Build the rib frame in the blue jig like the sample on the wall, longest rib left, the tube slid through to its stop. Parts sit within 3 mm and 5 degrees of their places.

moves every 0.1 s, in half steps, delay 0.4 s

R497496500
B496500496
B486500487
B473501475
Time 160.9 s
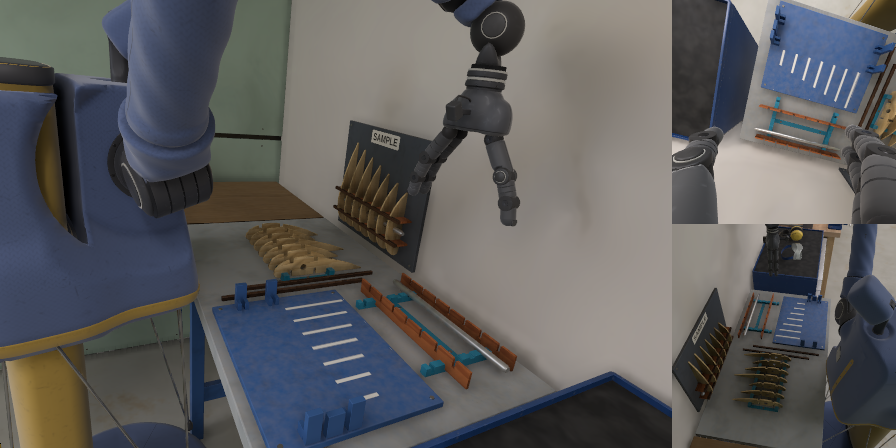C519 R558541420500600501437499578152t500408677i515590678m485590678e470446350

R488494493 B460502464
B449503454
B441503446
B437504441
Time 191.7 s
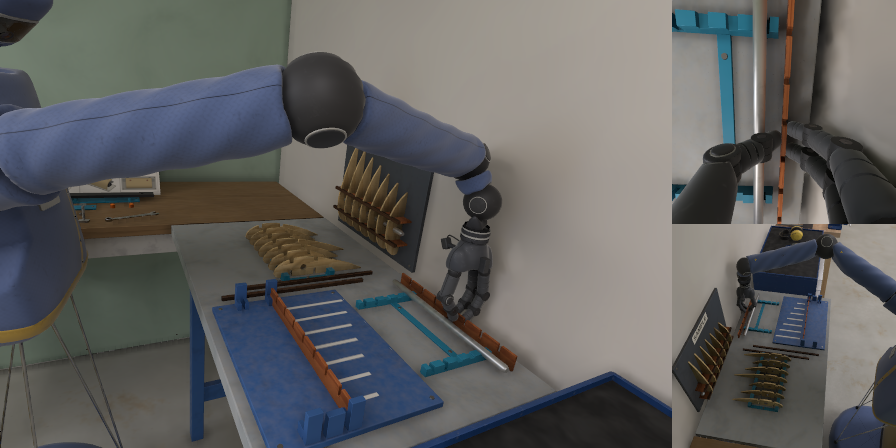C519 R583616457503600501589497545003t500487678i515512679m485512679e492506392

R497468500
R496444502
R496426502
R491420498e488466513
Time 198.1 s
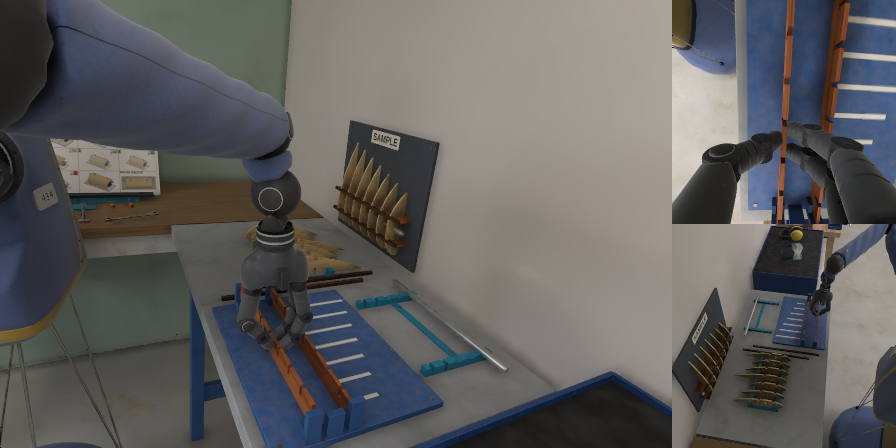C519 R485608403505600504589494545000t500488676i515511678m485511677e450498299

R499506502
R499508502
R497512500
R496516502
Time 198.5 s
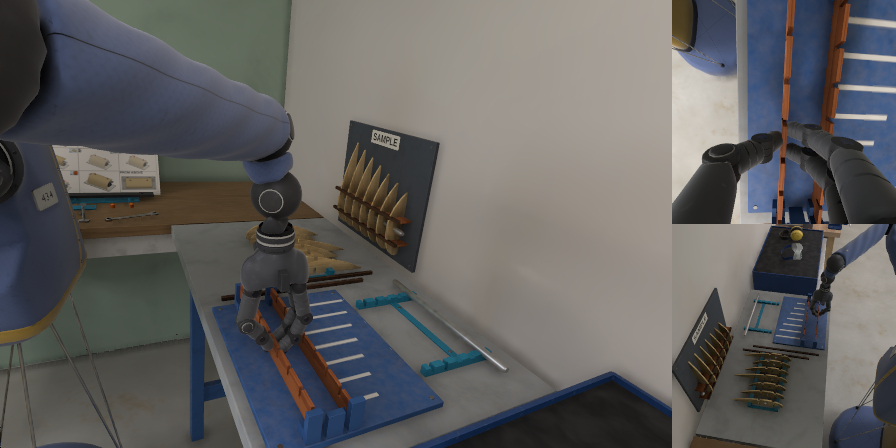C519 R484609403505600505589494545000t500488676i515511678m485511677e449499298

R496514502
R499510502
hold
hold
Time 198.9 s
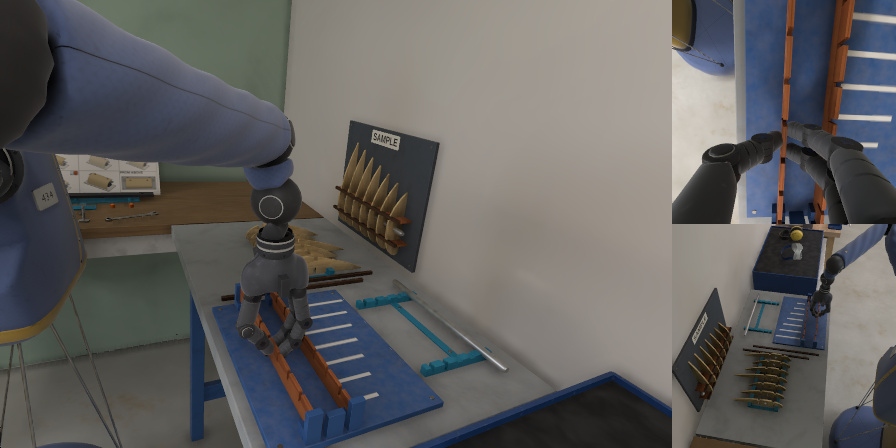C519 R485611403505600505589494545000t500488676i515511678m485511677e450500298

hold
R496498502t500511495i500491496m500491497
Rt500499500i500499500m500499500
Rt500498500i500501500m500501500
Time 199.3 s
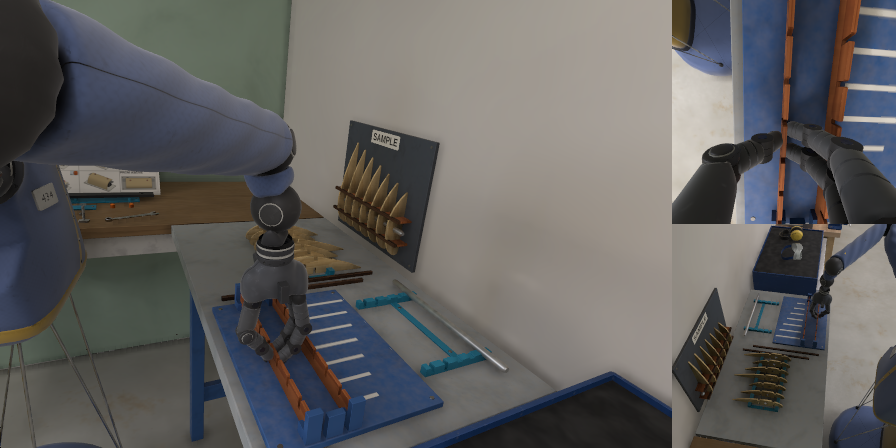C519 R485613403505600505589494545000t500488676i515511678m485511677e451502299

Rt500498500i500503500m500503500
Rt500497500i500504500m500504500
Rt500495500i500506500m500506500
Rt500495500
Rm500503500
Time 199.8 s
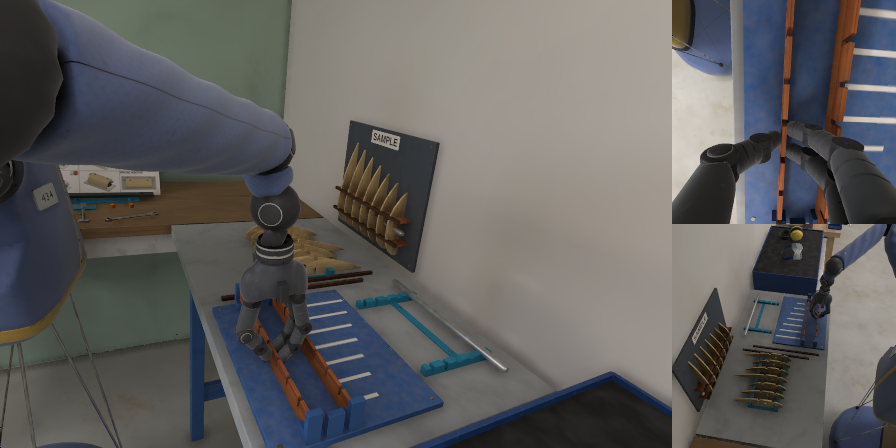C519 R484613403505600505589494545003t500486677i515512678m485512678e451502299

hold
hold
R497486500
R497466500e486490492
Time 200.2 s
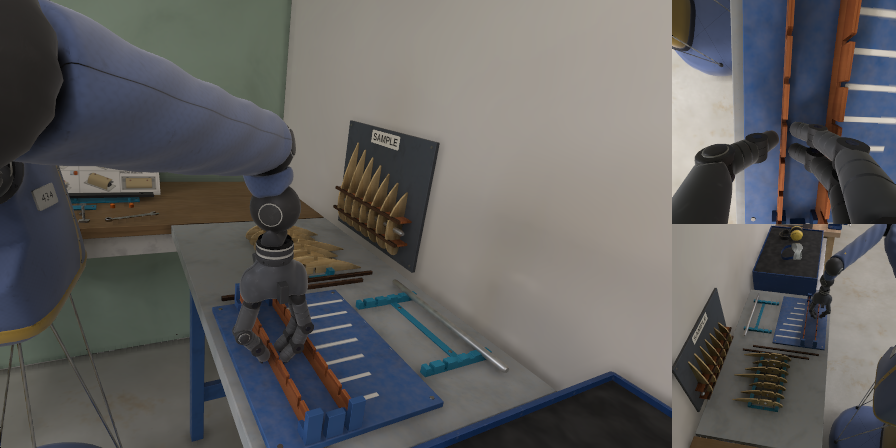C519 R484614403505600505589494545014t500481677i515517678m485518678e451502299

R498446503e483482493
R497434508500498500500e484478495
R496442519500494500500e492474507
R492462538500488500500e509472524
R488480563500484500500e528470546
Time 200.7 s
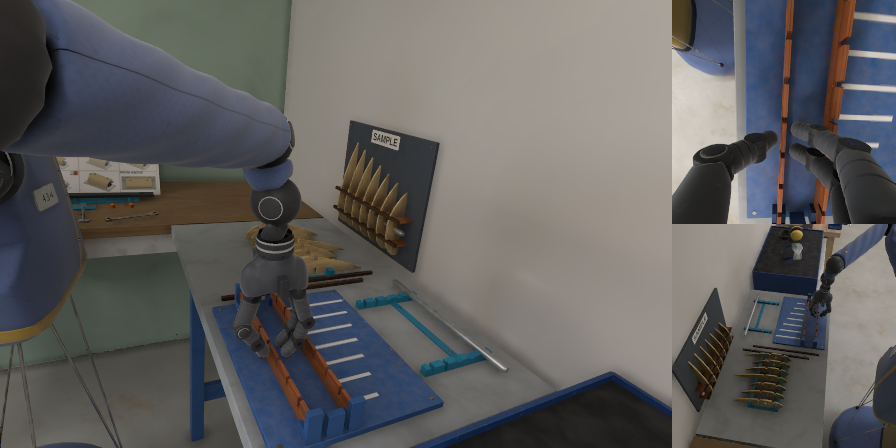C519 R484610403505600505589494545016t500480677i515518678m485518678e450500298

R487492582499478502500e543468564
R483496597499472502500e549466578
R482496606500470500500e551466590
R481496610501470498500e550470591
